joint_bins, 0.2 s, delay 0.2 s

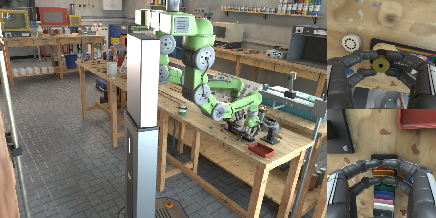R joints -13 3 34 61 145 110 -36, 553 -90 839, 14 4 -99, -96 -23 -14, 3, tips 18 -10 130, 18 9 130, -18 10 131, -18 -9 130. L joints -17 -8 74 24 35 -110 167, 512 63 871, 0 0 -100, 41 -91 0, 14, tips 18 15 130, 18 -15 130, -18 -15 130, -18 15 130. Torso joints 774. Base. Camera -502 -1263 1574, 35 86 -37, 93 -36 5

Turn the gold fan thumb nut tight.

128 128 128 128 128 128 128 5 128 128 128 128 128 128 128 128 128 128 128 128 128 128 128 128 128 128 129 10 128 128 127 128 131 126 128 129 127 128 126 127 128 128 128 128
